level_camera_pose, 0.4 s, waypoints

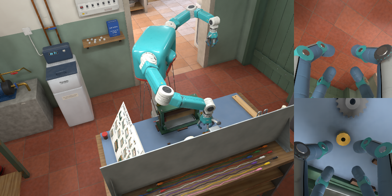R 299 1199 981, -1 100 1, -100 -1 -4, 42, tips 0 -27 123, 27 0 123, 0 27 123, -28 0 123. L 491 1027 1774, 1 100 0, -100 1 -10, 34, tips 0 24 123, 24 0 123, 0 -24 123, -24 0 123. Base. Camera 1292, -6 67 74, 100 8 0
R575800495499600501400499496042t500500500i500500500m500500500r500500500 L623757694501600500400501490034t500500500i500500500m500500500r500500500 B500500500

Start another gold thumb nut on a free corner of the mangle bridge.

R575816495499600501400499496041t500501499m500500499r501500500
